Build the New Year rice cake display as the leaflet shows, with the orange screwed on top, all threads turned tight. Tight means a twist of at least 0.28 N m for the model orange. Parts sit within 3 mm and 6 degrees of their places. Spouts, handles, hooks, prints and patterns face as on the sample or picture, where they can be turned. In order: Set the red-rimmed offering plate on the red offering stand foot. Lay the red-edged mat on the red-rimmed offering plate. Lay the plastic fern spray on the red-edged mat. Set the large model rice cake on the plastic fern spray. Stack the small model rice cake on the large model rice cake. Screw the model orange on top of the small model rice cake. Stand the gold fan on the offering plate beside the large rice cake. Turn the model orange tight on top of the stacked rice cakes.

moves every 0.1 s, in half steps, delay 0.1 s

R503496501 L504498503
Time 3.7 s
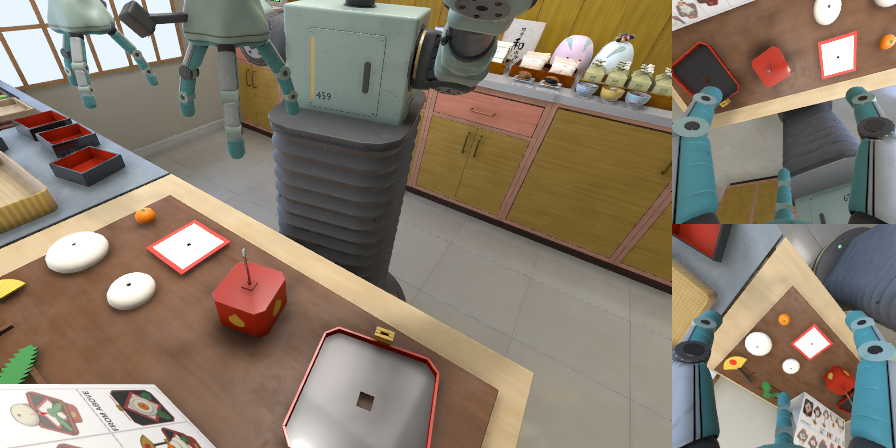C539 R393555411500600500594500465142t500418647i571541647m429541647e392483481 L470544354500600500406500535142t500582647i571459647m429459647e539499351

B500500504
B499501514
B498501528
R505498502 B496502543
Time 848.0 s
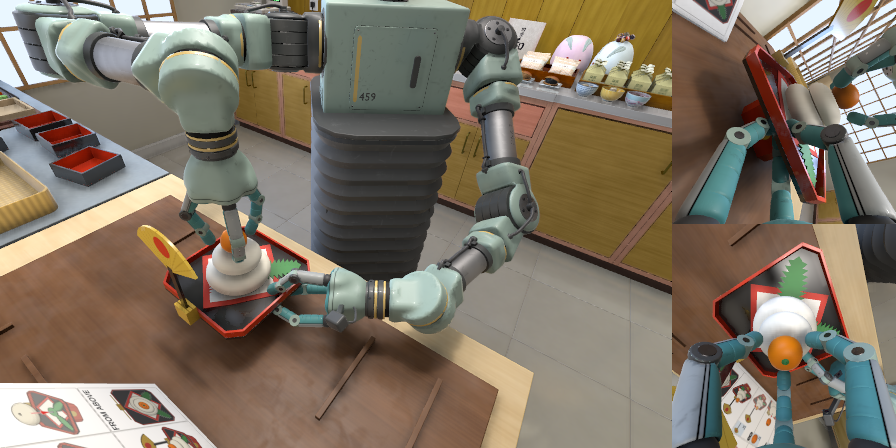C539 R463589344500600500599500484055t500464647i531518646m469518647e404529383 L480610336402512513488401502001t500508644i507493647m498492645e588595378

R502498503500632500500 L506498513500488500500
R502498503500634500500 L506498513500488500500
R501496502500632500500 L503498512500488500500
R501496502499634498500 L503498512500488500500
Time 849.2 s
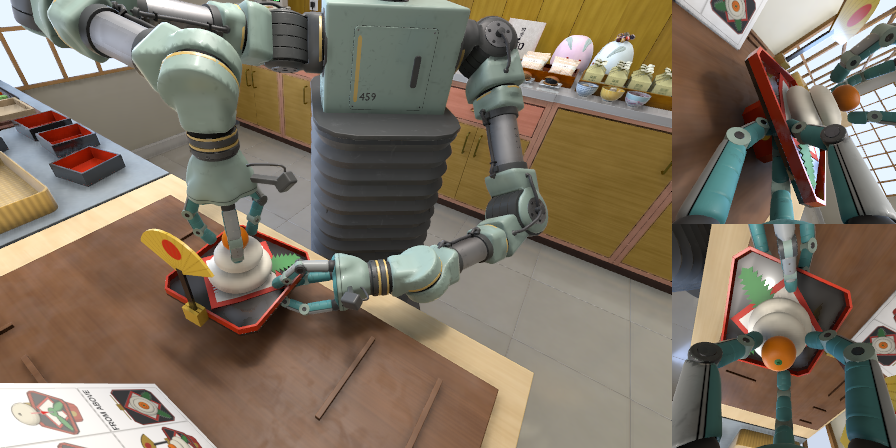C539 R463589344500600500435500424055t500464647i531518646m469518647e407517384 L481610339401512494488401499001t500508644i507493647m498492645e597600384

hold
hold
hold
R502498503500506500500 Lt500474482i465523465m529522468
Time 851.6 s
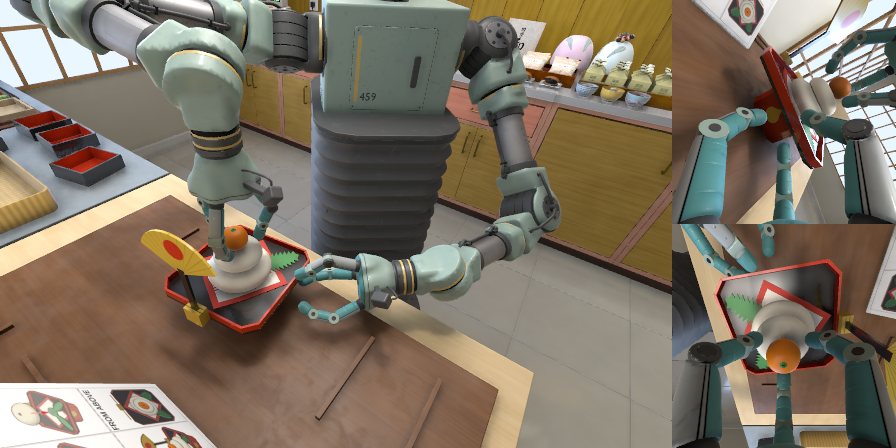C539 R464589345499600500409499458055t500464647i531518646m469518647e407514384 L492611340401512493488401499046t500531646i527485646m473485647e606601388

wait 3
L502496503
hold
L503496501499500498500t500509500i507496500m493496500
L501494497497502492500t500517500i514492500m486492500
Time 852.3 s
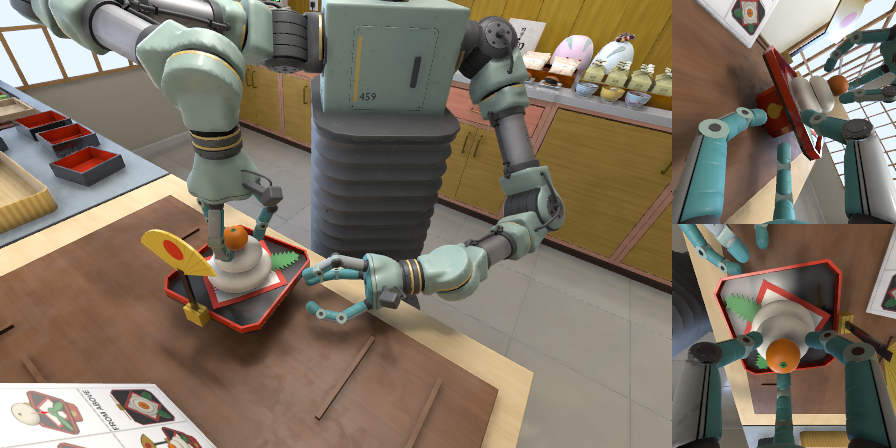C539 R464589345499600500409499458055t500464647i531518646m469518647e407514384 L495611341401512493488401499046t500531646i527485646m473485647e609601389

L500490493496504483500i513492500
L500486488493506474500
L498480482490510466500
L498478478489514457500
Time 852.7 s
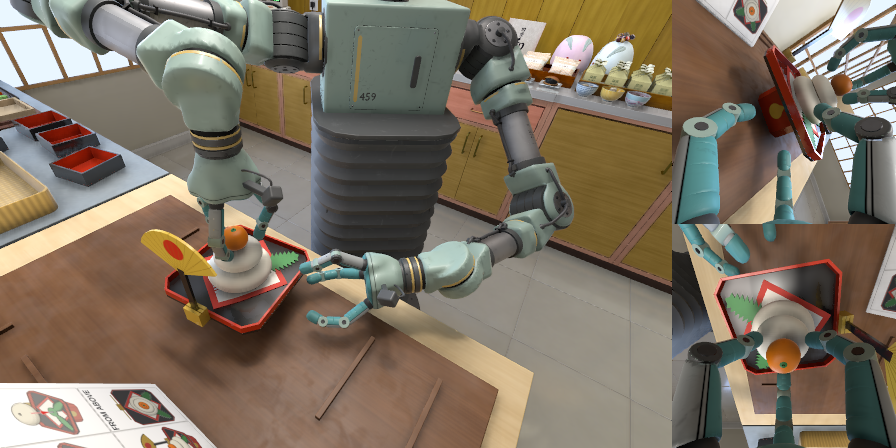C539 R464589345499600500409499458055t500464647i531518646m469518647e407514384 L495611340402519494481402501076t500547646i540477647m461477647e610596384

L495476474488516451500
L494474473488518448500
L492474472488520448500
L488474474490522447500
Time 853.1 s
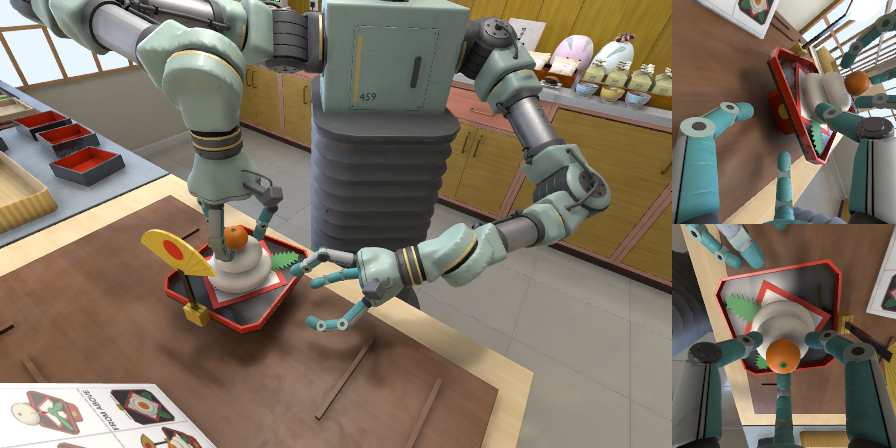C539 R464589345499600500409499458055t500464647i531518646m469518647e407514384 L494609336409542500458410510078t500547646i541476646m460477647e608578371

L481474479491524449500
L474474481491526449500
L467474486494528449500
L461476487495530451500
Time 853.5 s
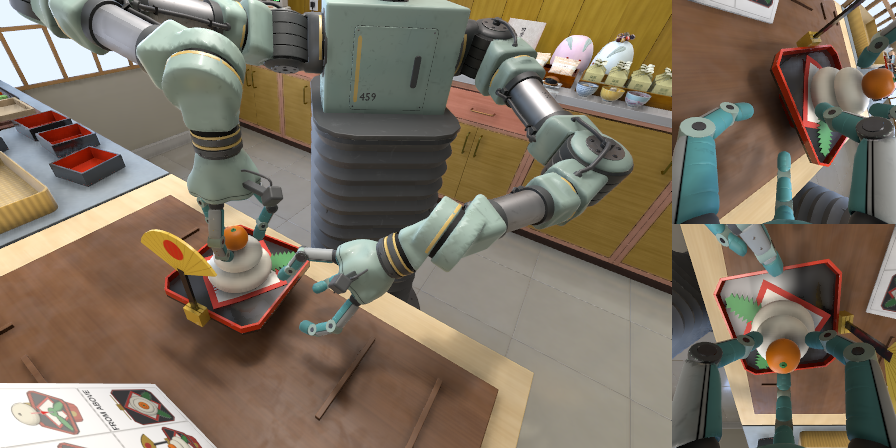C539 R464589345499600500409499458055t500464647i531518646m469518647e407514384 L492606332426566508436426522078t500548646i541476646m460477647e597559361

L460476490497528454500
L462478493498526461500
R502496503 L469482496499522469500
L478486500500516478500
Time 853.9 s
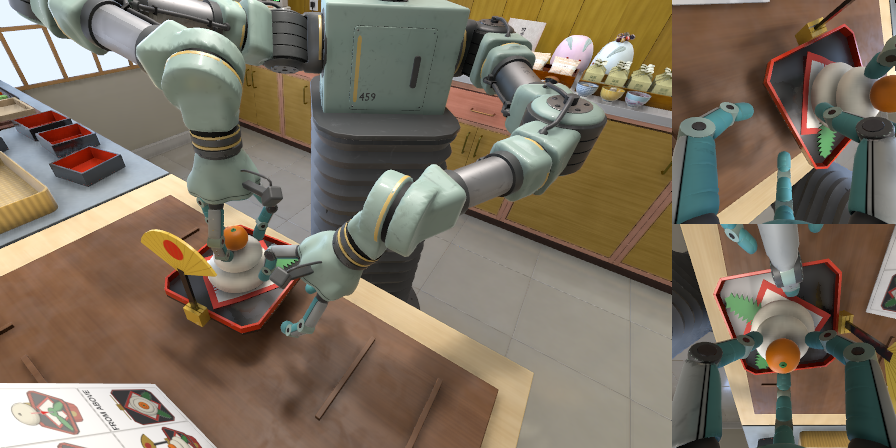C539 R464589345499600500409499458055t500464647i531518646m469518647e407514384 L486603329447583517424445534078t500548646i541476646m460477647e576545358

L488490500500510486500
hold
hold
hold
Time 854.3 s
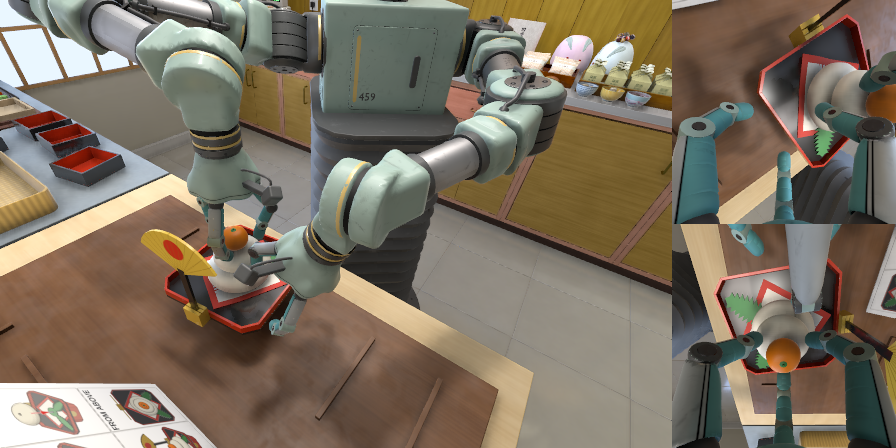C539 R464589346499600500409499458055t500464647i531518646m469518647e408513384 L483602329458588521421453540078t500548646i541476646m460477647e564540360

hold
Rt500505500i497498500m504498500 L500498504
R500498504i496497500 L500500507
Rt500505500m504498500 L498502508
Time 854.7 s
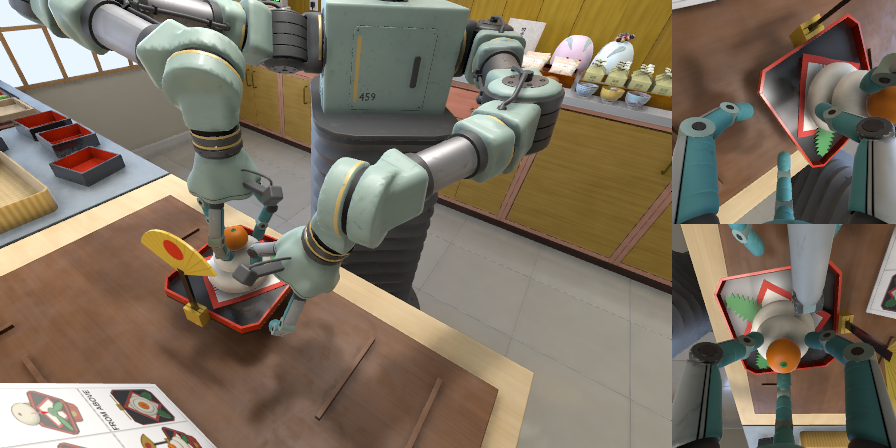C539 R464589346499600500409499458052t500467647i530517646m471517647e407513384 L483602329458588521421453540078t500548646i541476646m460477647e563540360

Rt500505500i496498500m504498500 L499504510
Rt500505500i496498500m504498500 L498506511
R501496502t500505500i496498500m504498500 L497508514
Rt500505500i496498500m504498500 L497508514500498500500
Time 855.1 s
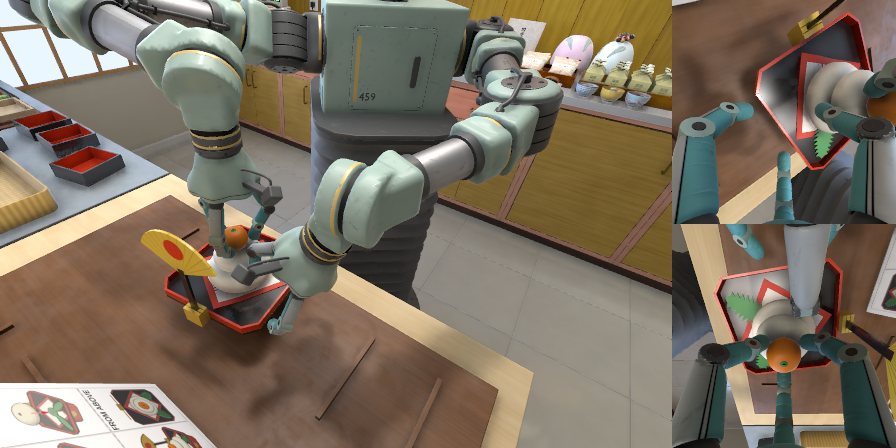C539 R464589346499600500409499458040t500473647i525514646m475514647e407514384 L482603330458588521421453540078t500548646i541476646m460477647e563541360

Rt500501500i496498500m500499500 L497508514
Ri496498500 L498506511
Rt500509497i492495497m510494496 L497504509
Rt500522490i477487487m526485486
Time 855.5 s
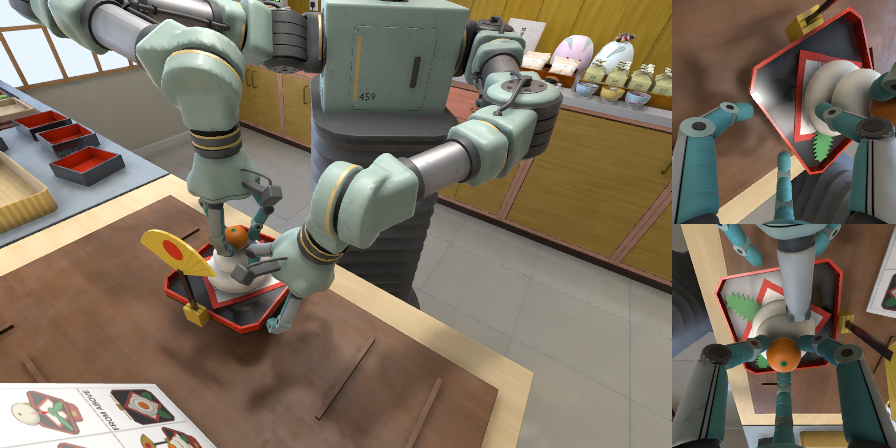C539 R464589346499600500409499458038t500473647i522513647m475514647e407514384 L481605331458588521421453539078t500548646i541476646m460477647e563542360

Rt500528485i470483480m533482479
Rt500527486i471483481m531482480
Ri471483481m531481480 L503498505
Ri470482480m532480479
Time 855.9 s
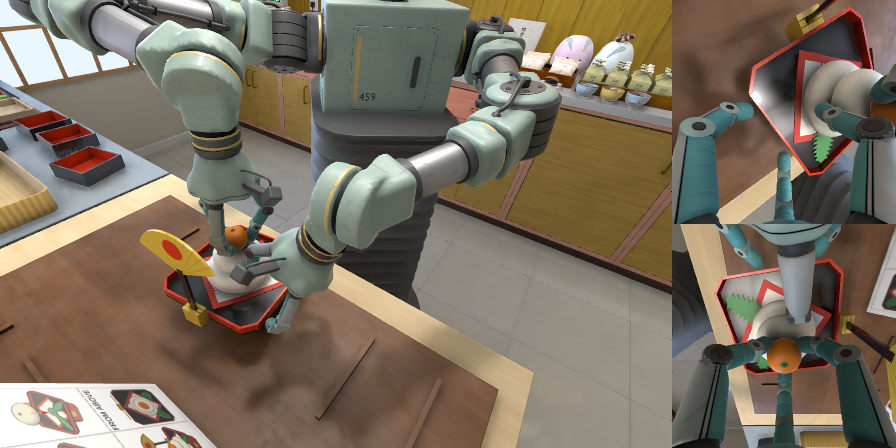C539 R464589346499600500409499458034t500476646i521512646m478514646e407514384 L481605332458588521421453539078t500547646i541476646m460477647e563542360

Rt500527485i470482479m532480478
Ri469482478m533479477
Rt500528485i468481478m534479477
Rt500529484i468481477m534478476
R504492502i467481476m535478475
Rt500530483i466480475m536477474 Lt500500501
hold
Rt500532481i464479472m538476471
Rt500534479i462478469m540475468 Lt500499500
hold
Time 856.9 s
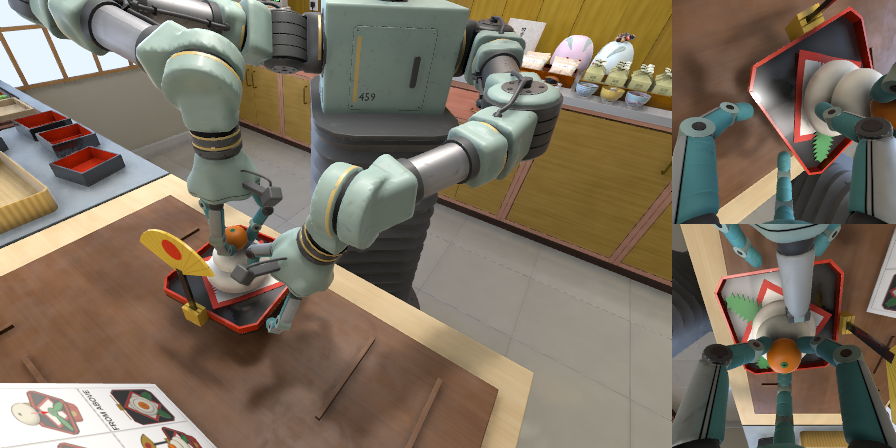C539 R464589346499600500409499458033t500477646i520512646m478514646e407514384 L481605332458588521421453539078t500548647i541476646m460477647e564542360

hold
R502494503 L500502504
L500506507
R502496503 L500510507
R502498503 L498512508
R501500502 L497516509
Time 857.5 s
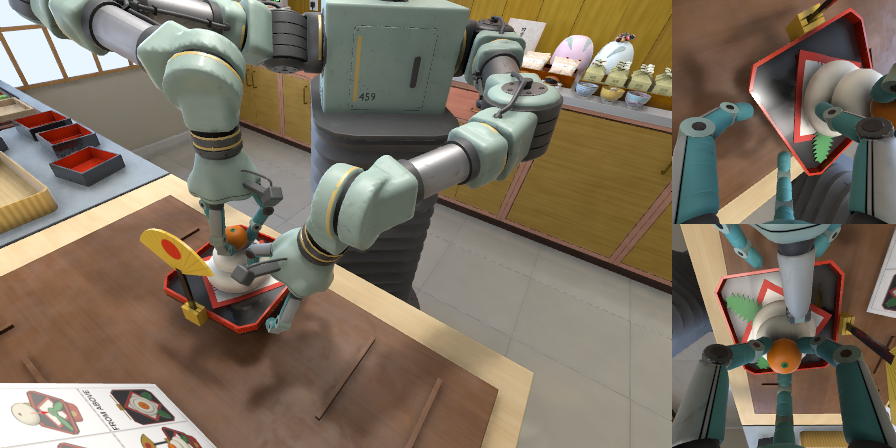C539 R464589346499600500409499458033t500477646i520513645m477514646e407514384 L481605332457588521421452539078t500548647i541476646m460477647e564542360

L497518509t500499500
R503500501 L497520509
L498522511
Lt500498501
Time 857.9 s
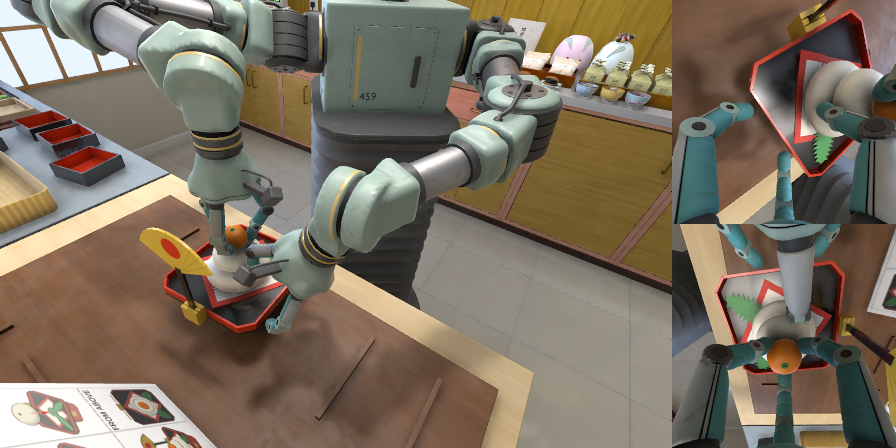C539 R464590346499600500409499458033t500477646i520513645m477514646e407514384 L481605332456587521422451538079t500549646i541476646m460477647e564543360

Rt500532481i464476470 Lt500497501
Lt500496501
L495518510
Lt500495501
Lt500494501
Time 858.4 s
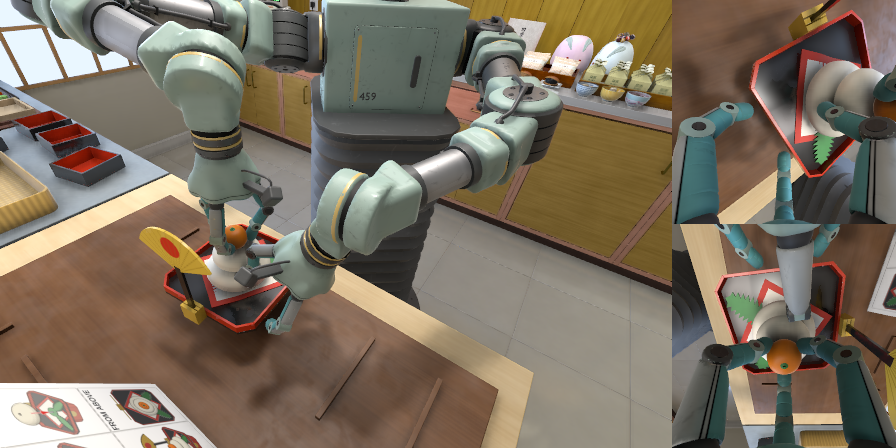C539 R464590346499600500409499458033t500477646i519513645m477514646e407514384 L481606332455586522422450538080t500550646i541476646m460477647e564544360

hold
hold
R503500498499500498500 L497522509t500494501
L496524512
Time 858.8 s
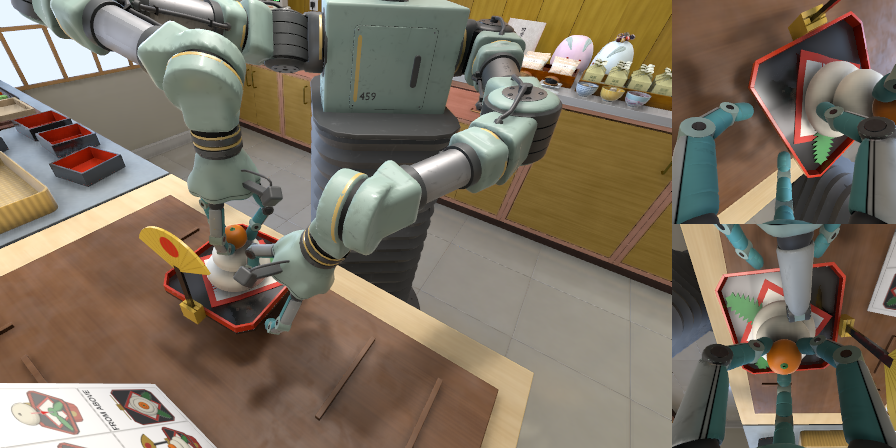C539 R464590346499600500409499458033t500477646i519513645m477514646e407514384 L481606332454586522423450538079t500549646i541476646m460477647e564544360

R503500498499494498500 L496528512t500493502
R504500500499484498500 L494530513
R504500500499468498500
R504500500500454500500 Lt500492501
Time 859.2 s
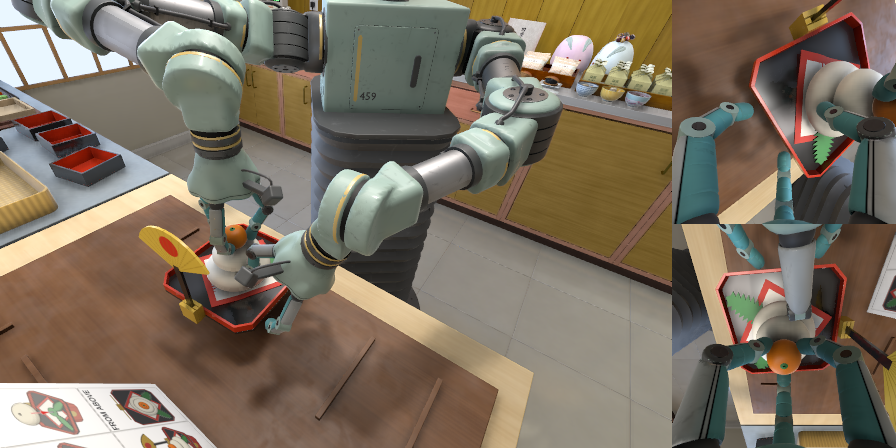C539 R464590346499600500411499455033t500477646i519513645m476513646e407514384 L481606332454586522423449538080t500550647i541476646m460477647e564545360

R504500500500444500500 Lt500491501
R504500500500444500500t499532481i469473471m544479468 Lt500490500
R503500501499458498500t499532481i471471472m546481468
R501500502499474498500t499532480i474469473m549484467 Lt500489500
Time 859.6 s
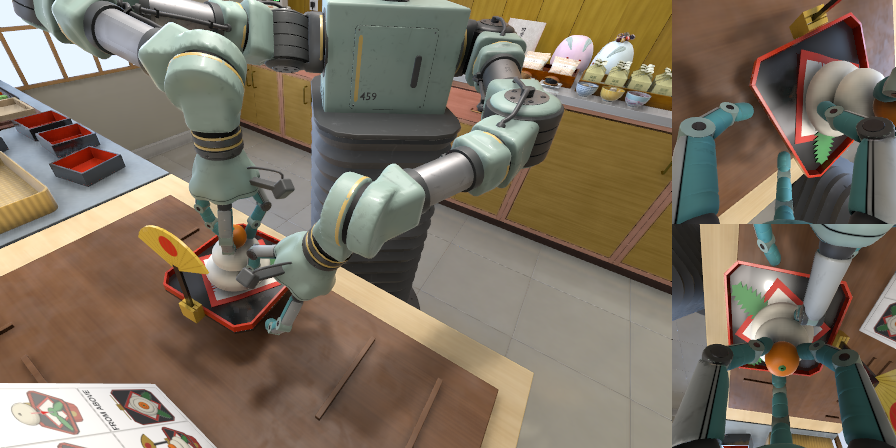C539 R464590346499600500425499434033t500477646i513517644m471508646e407516384 L481606332453585522423448538080t500550647i541476646m460477647e565545360

Rt499532481i477468474m550486468 Lt500489500
Rt499533481i477467474m551487468 L495528510t500488500
Rt499533480i476468473m550486467
Rt498533481i476467473m550486467
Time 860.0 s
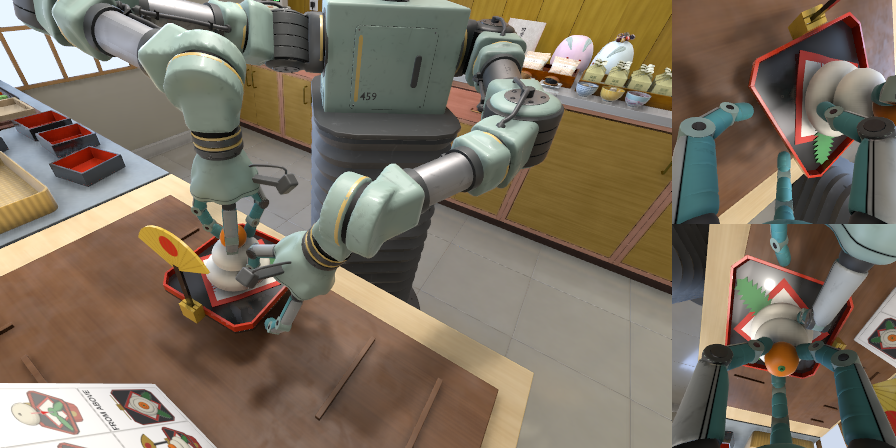C539 R464590346499600500432499427033t500477646i513516644m471509646e406517384 L480606333453585522424448538079t500549647i541476646m460477647e565545360

R503500501t498533481i474468472 Lt500488500
R504500500499494498500t498533481
R504500500500478500500t498532481i471469471m547482466 Lt500488501
R507500500500458500500t498532481 Lt500488501
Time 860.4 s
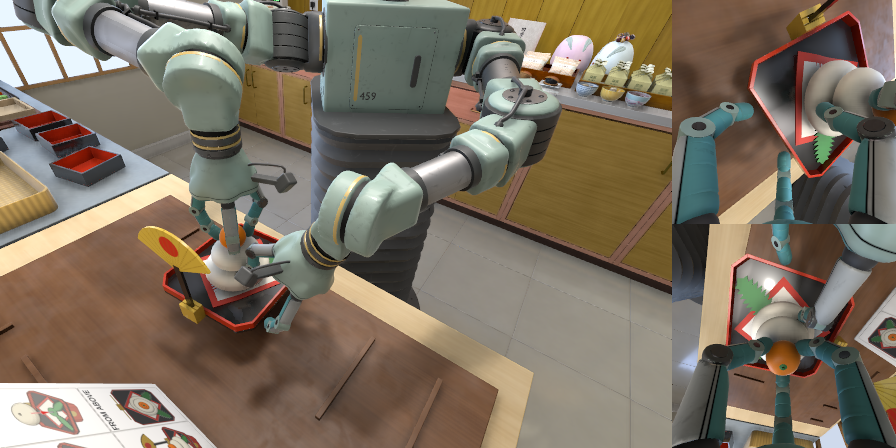C539 R463590346499600500433499426033t500477646i517513645m475513646e406517384 L480606333453585522423448538079t500548646i541476646m460477647e564545360

R508500502500430500500t498532481
R509500503500410500500t498533481
R508500505502392499500t498532481m547483467 Lt500487500
R509500506502390499500t498532481i472468471m547484467 Lt500488500
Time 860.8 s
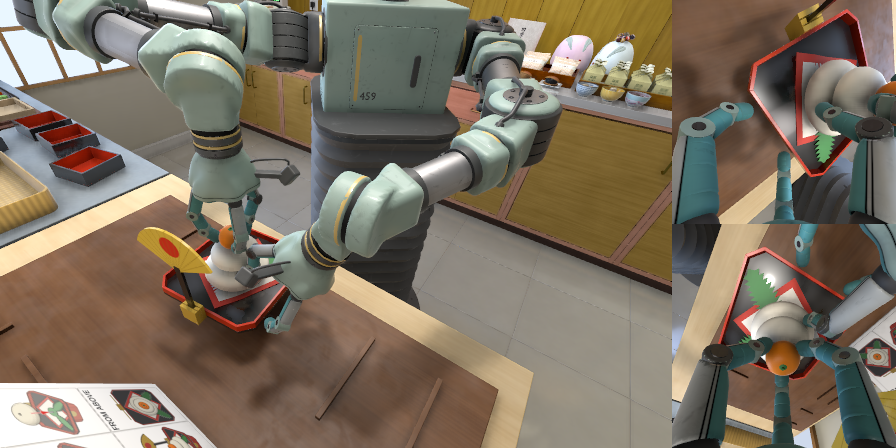C539 R463590346499600500457499410033t500477646i517514645m474512646e406518384 L480606332453585523424448538078t500548647i541476646m460477647e565545360

R509500506502408499500t498532481
R508500505500430500500t498533481
R508500505502448499500t498533481m547482466
R508500505502454499500t498533481
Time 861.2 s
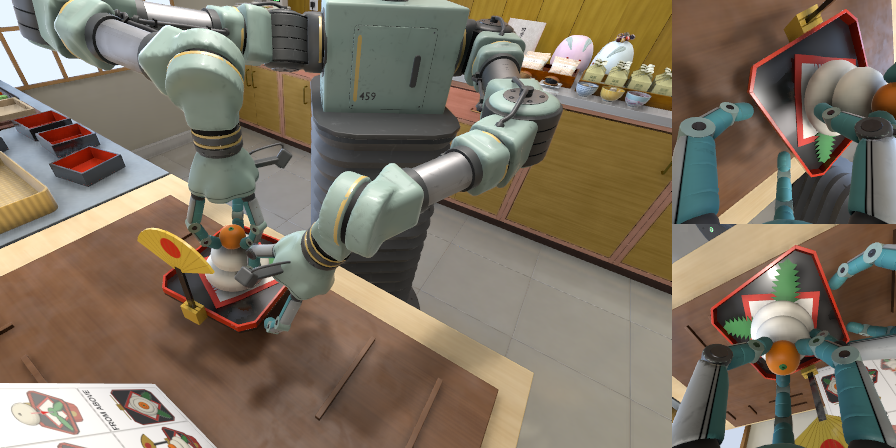C539 R463590347499600500507500400033t500477646i518513645m475513646e405521384 L480606333453585523424448538077t500546647i541476646m460477647e565545360

R508500505502456499500t498533481 Lt500490500
R509500506502454499500t498533480
R509500506501446497500t498533480m547483466
R507500507502442499500t497533480
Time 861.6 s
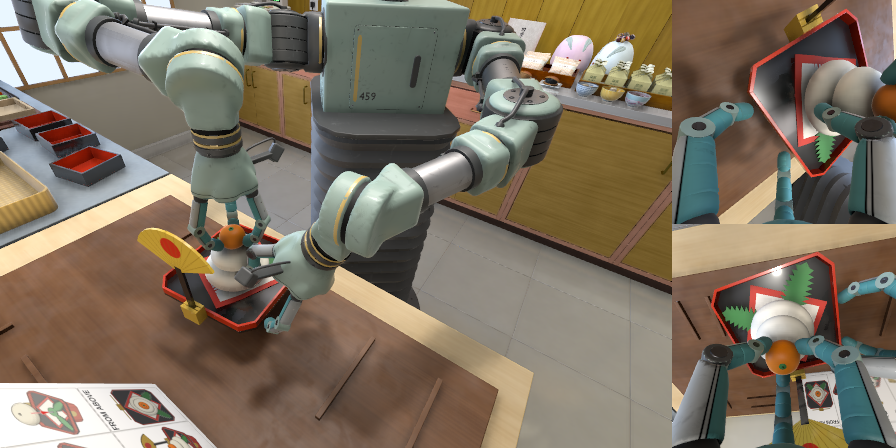C539 R463590347499600500531500405033t500476646i518512645m476513646e405523384 L480606333453585523424448538078t500546647i541476646m460477647e565545360

R507500507502456499500t497533480
Rt497534480m546483466 Lt500491501
Rt498534480m544482467
Rt498535480i466475472m541480467
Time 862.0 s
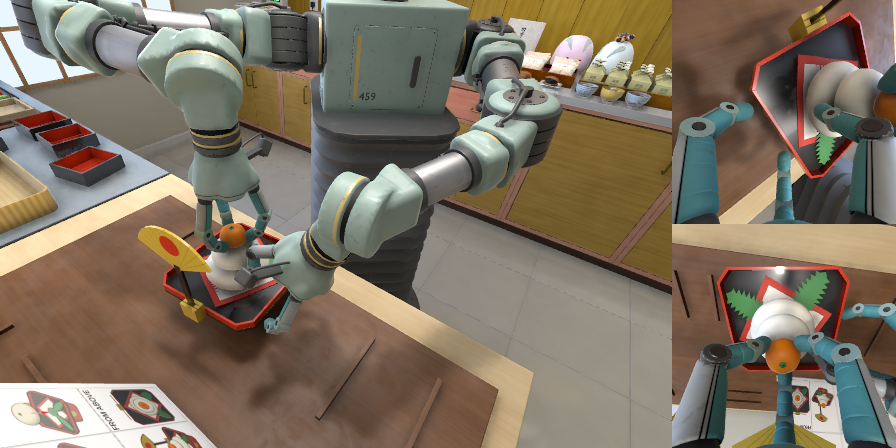C539 R463589347499600500553500415033t500475646i522508645m480515645e404524384 L480606332453585523423448538077t500546646i541476646m460477647e565545360

Rt498535480i466476472
Rt498535480 Lt500492500
R509500503499498498500t498535479m541479467
R509500503499486498500t498535479i466477472
R509502503499462498500t498535479m540479467
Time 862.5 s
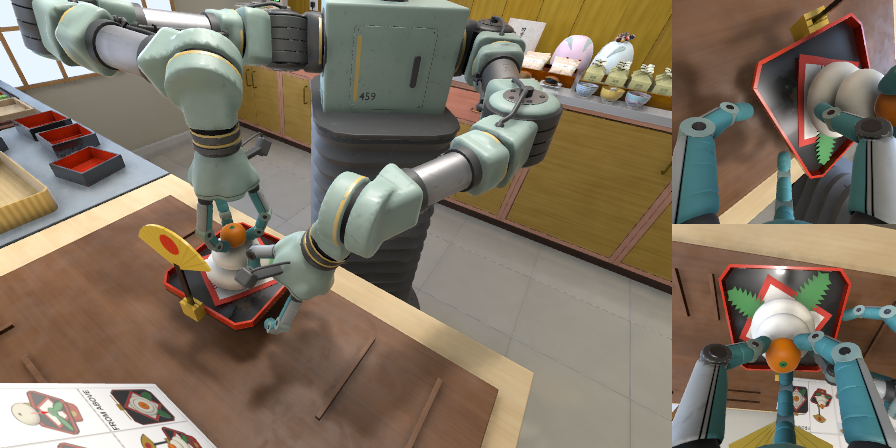C539 R463590347499600500553501415033t500475646i522508645m480515645e404524384 L480606332453586523423448538078t500547647i541476646m460477647e565545360

R510502505502430499500t498535480m540479467
R509502503502398499500t498535480i466478473m540478467
R507502503500374500500t498535480 Lt500498501
R505502504500362500500t498535480 Lt500507502
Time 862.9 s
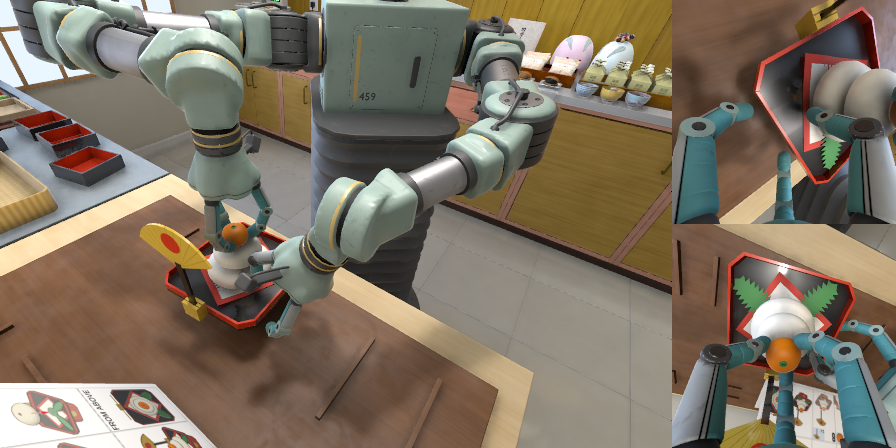C539 R463590348500600500576501435033t500475646i523508645m481514645e404526384 L480609333456587522422450538070t500535646i541476646m460477647e563546360

R504502507500358500500t498535480i463480473m538477468 Lt500510502
R504502507500358500500t498535480i462481473m536475468 Lt500512502
R503502505500358500500t498535480 Lt500514501
R502502503500358500500t498535479i461483473m535474468 Lt500516501
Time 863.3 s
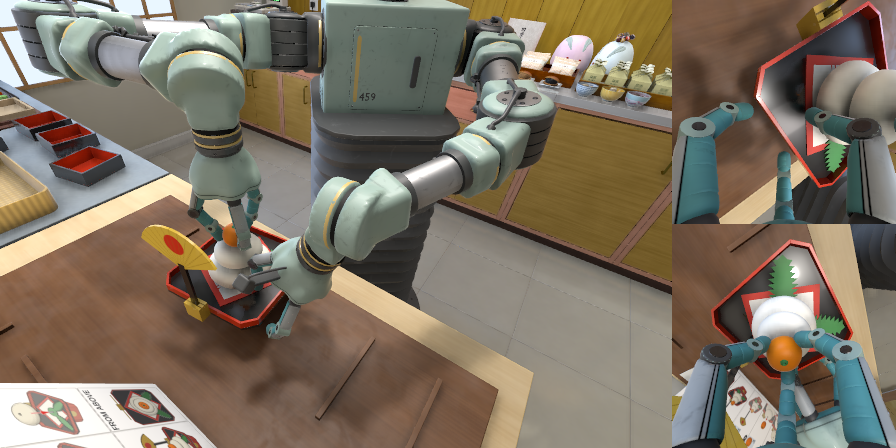C539 R464590348499600500600501505033t500475646i525506645m484516645e404530384 L481610333457588521421453539071t500536646i541476646m460477647e563545360

R502502503500358500500t499535479 Lt500517501
R502502503500358500500t499535480i460484473m534472468 Lt500517501
R501502502500356500500t499535480i459484473 L495494510t500518501
R501502502500356500500t499535479m533471468 L495490510t500518500
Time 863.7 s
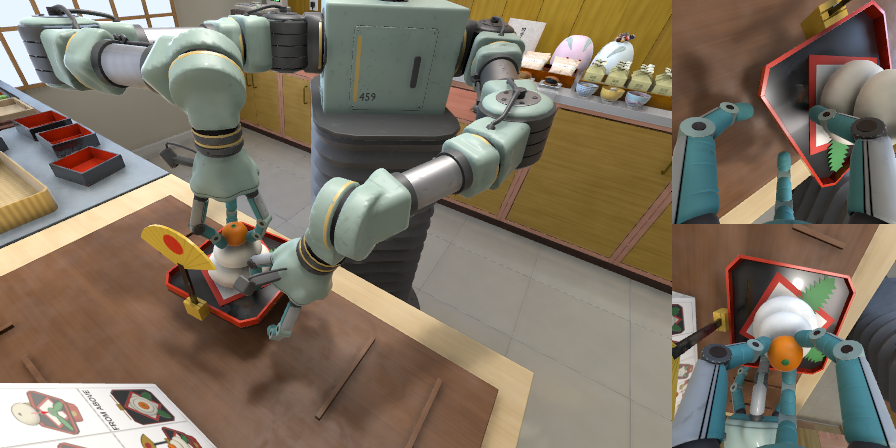C539 R464590348499600500567500574033t500476646i526507645m485517645e404534383 L481610332458588520421453539074t500541646i541476646m460477647e563545360

R502502499500358500500t499534479i458484472m533470468 L497486509t500519500
R503502501500358500500t499534479i458484472m531469469 L497482507t500519500
R503502498500358500500 L499480506t500518500
R503502498500358500500t499533480i458484472m531468469 L499476506t500518500
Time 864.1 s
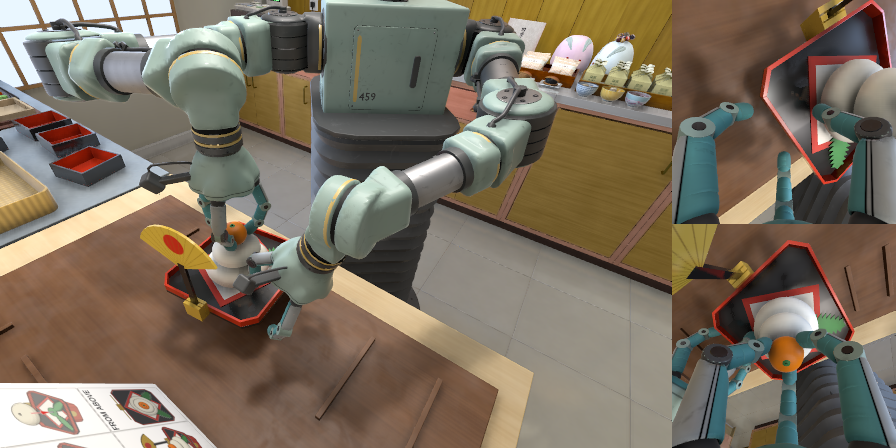C539 R463590348499600500496500600033t500477645i526509645m484517645e404538383 L481609332458589520420454539077t500545646i541476646m460477647e563545360

R506502498500358500500 L500476504
R506502498500358500500 L500476504
R506502498500366500500 L504478502
R506502501502382499500t499532481e510540494 L507478496t500496500
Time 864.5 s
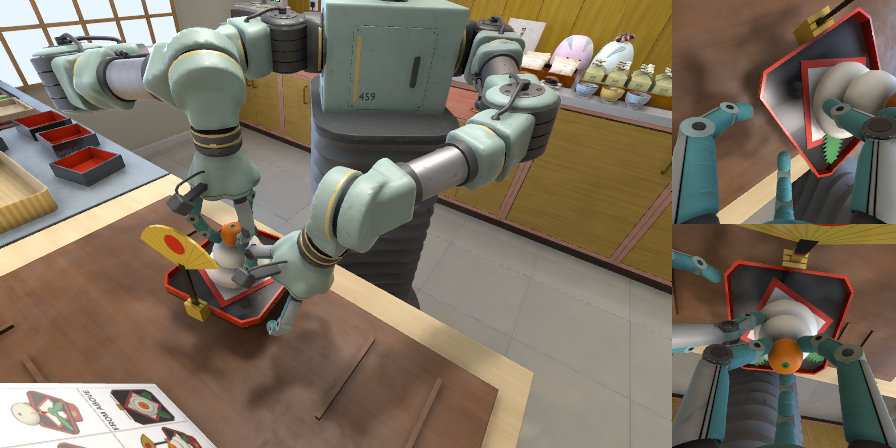C539 R463590348499600500426500568033t500478645i521513645m479515645e405543382 L481606332458588521421453539086t500560646i541476646m460477647e563543360

R504502502500410500500 L508480497t500493500
R503502505500444500500 Lt500490500
Lt500491500
R503502505t499532481i467477473m540474468
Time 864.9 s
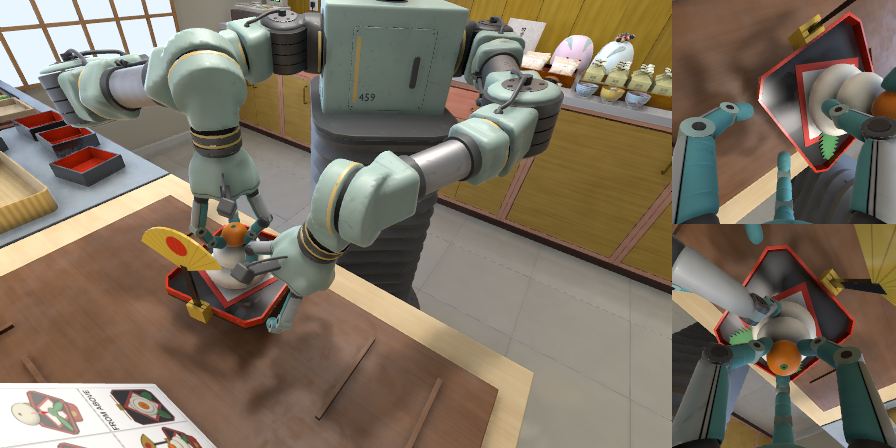C539 R463590347500600500402500519033t500478645i518515645m475512646e405548382 L482603331458588521421453539082t500554646i541476646m460477647e564541360

L502496503
hold
Lt500499500
L503496505500498500500
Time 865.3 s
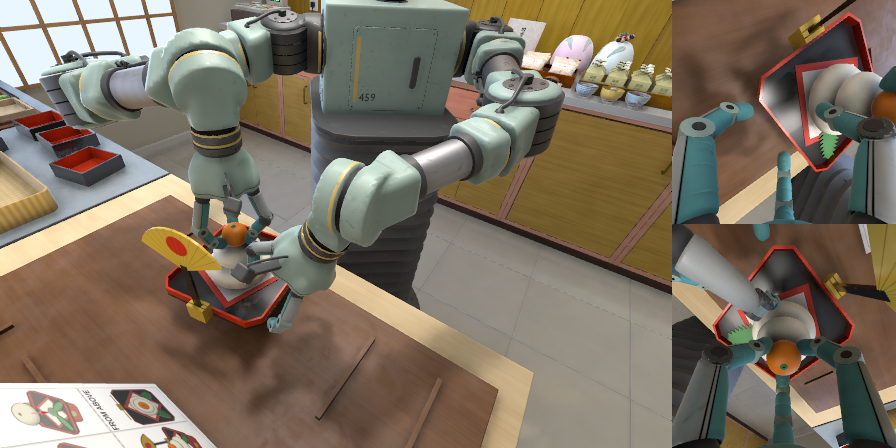C539 R463590347500600500401500515033t500477645i518514645m475512646e406548382 L482603331458588521421453539079t500548646i541476646m460477647e564541360

L510496508500492500500
L519492514500486500500
Rt499532481i467477474m541475468 L529494515498486501500
Rt499532481 L535494513498488501500
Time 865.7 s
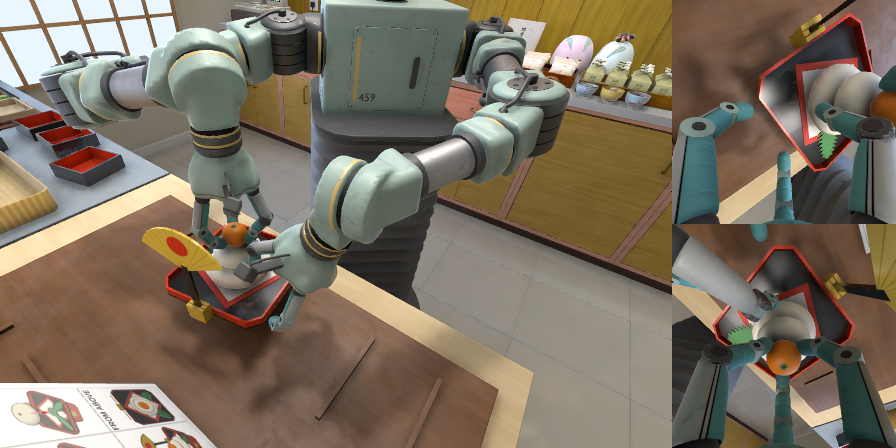C539 R463590347500600500401500515033t500477645i518514645m475512646e406548382 L482603331457588519420453537078t500548646i541476646m460477647e566541359

Rt499532481i468476474 L537500514
Rt499532481 L537504521500494500500
Rt499532481 L539508534500494500500
Rt498532481m541475468 L537512547501494502500
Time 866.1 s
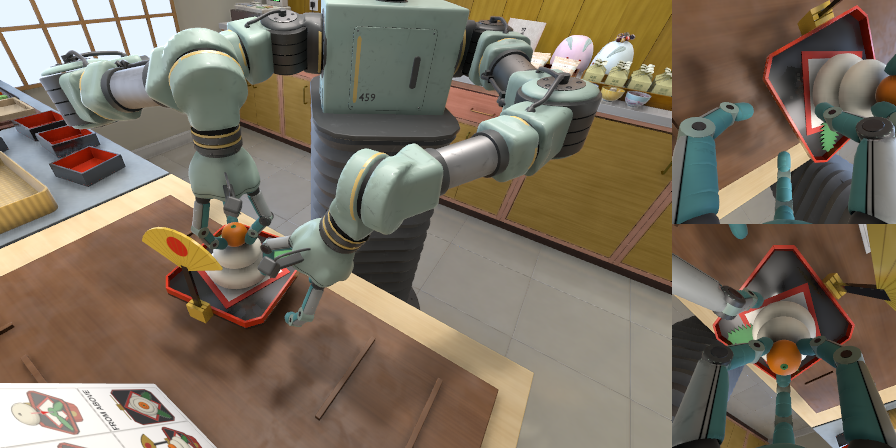C539 R463590347500600500401500515033t500477645i519514645m476513646e406548382 L488603333456588516418453533078t500548646i541476646m460477647e575540358

Rt498532481 L534516557501494502500
R502504503t498532481 L528520563501494502500
R502506503t498532481 L519524559
Rt498532481 L511526555
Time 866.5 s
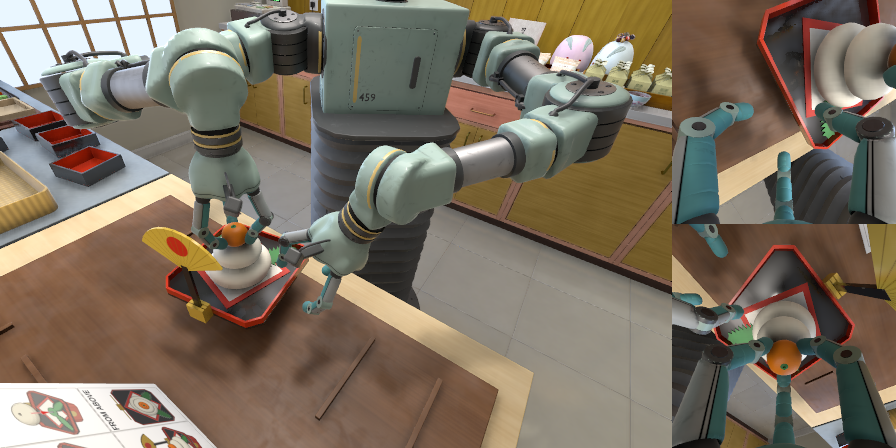C539 R464590347500600500401500515033t500478645i519514645m476513646e405548382 L493606341455588515417453529078t500548646i541476646m460477647e584541358

R502508503t498532481 L506528539
Rt498532481i468476474m541475468 L502526525
R502510503t498532481 L500522512
Rt498532481 L499516503
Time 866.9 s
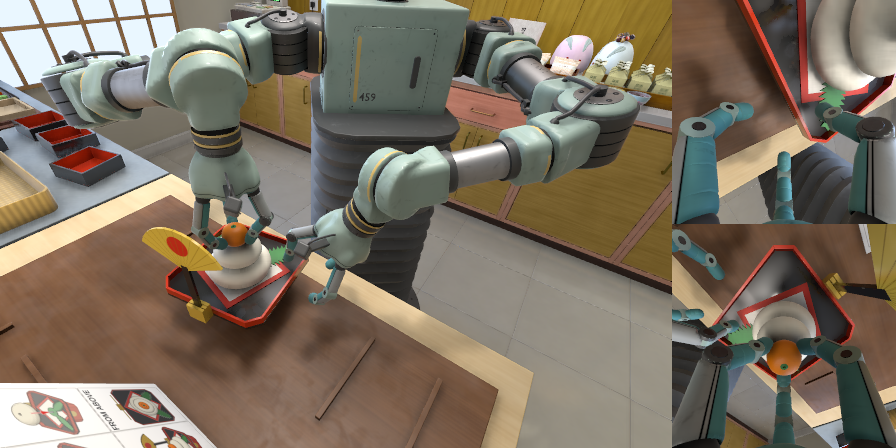C539 R463590347500600499401500515033t500478645i519513645m476513646e405548382 L494610348455588515417453529078t500548646i541476646m460477647e587543358

Rt498532481 L497510495
Rt498532481 L498504489
Rt498532481 L497502485
Rt498532481m541475468 L498502482
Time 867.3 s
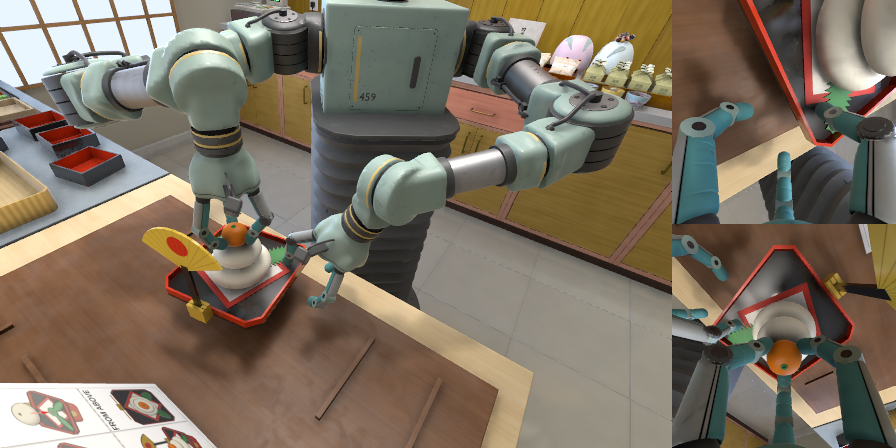C539 R464590347500600499401500515033t500478645i519513645m477514645e405548382 L494612348454588515417452529079t500549646i541476646m460477647e587545358

Rt498532481 L499500479
Rt498532481 L498500478t500497500
Rt498532481 L497498476499502498500
Rt498532481 L497498476
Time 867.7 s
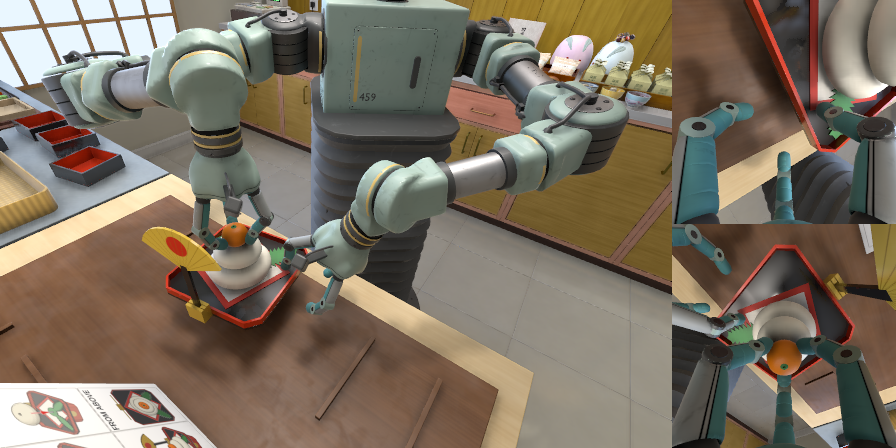C539 R464590347500600499401500515033t500477645i519513645m477514645e405548382 L493613345454588515417452529079t500549646i541476646m460477647e585545358

Rt498532481 L495498477
Rt498532481 L495500477t500497500
Rt498532481m540475468 L493500478500502500500
Rt498532481 L494500480500504500500
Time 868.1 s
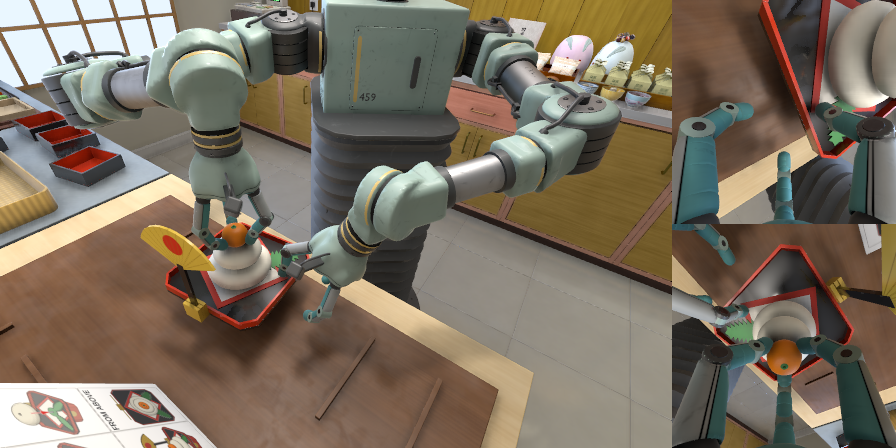C539 R464590347500600499401500515033t500477645i520513645m477514645e405548382 L492612341455588515417452530078t500548646i541476646m460477647e583546358

Rt498532481 L495500484
Rt498532482m540475469 L497500488499502498500t500498501
Rt498532481i467477475
Rt498532481 L500500496
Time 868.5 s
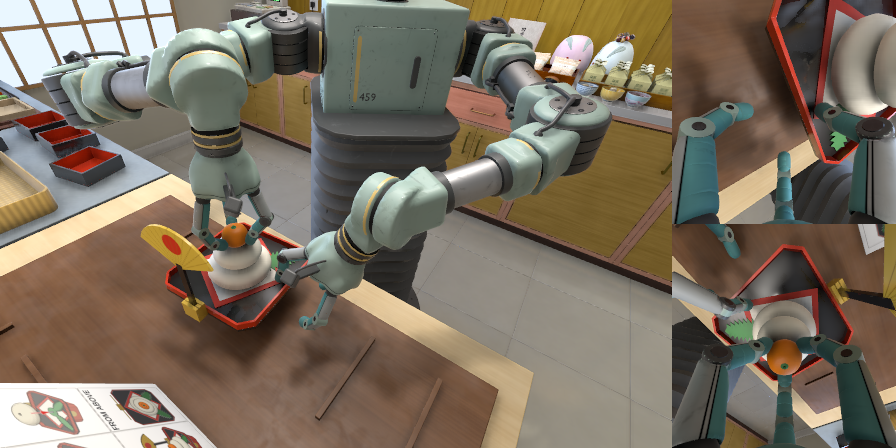C539 R464590347500600499401500515033t500477645i520512645m478514645e406548382 L491613338455588516418452531078t500547647i541476646m460477647e580546358

Rt498532481m540474467 Lt500498500
Rt498532481
Rt498532481m540474468
Rt498532481m539474468
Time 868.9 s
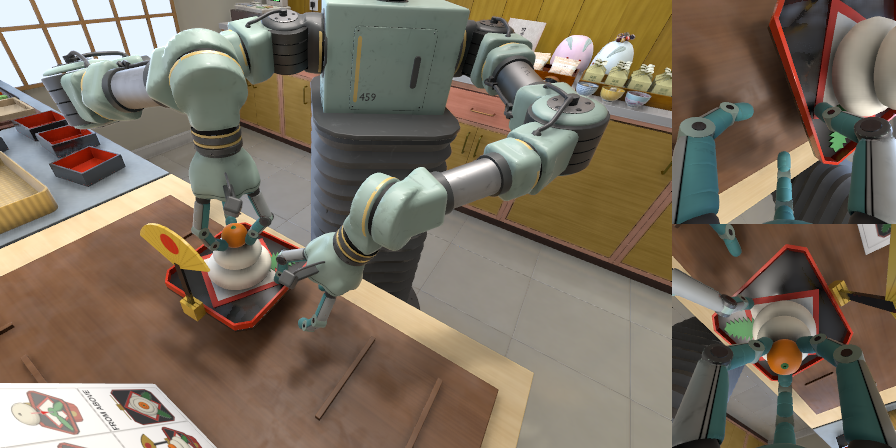C539 R464590347500600499401500515033t500477645i521512645m478515645e405548382 L491612337455588516418452532078t500547647i541476646m460477647e580546358

Rt498532481
Rt498532481
R503506505t499517492i481487490m523485488 L501498502501502497500
R502504506t500501500i499500500m501500500 L502494499501504497500t500499499
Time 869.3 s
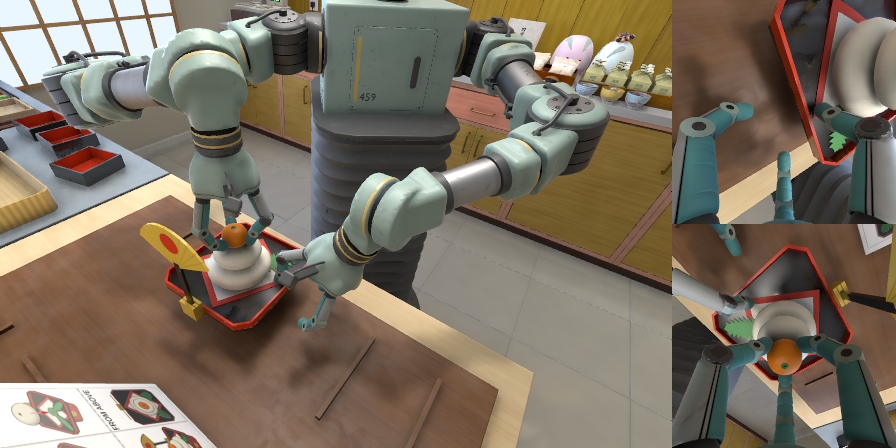C539 R464590347500600499401500515033t500477645i521512645m478515645e405548382 L491612337455588516418452531078t500547647i541476646m460477647e580546358

R500500504t500499500i501500500m499500500 L503490501
R500498504t500498500i501501500m498501500 L505486504
R500494504t500497500i502501500m497501500 L509484511
R500492504t500492500i505503500m494502500 L513484520498498501500t500501500
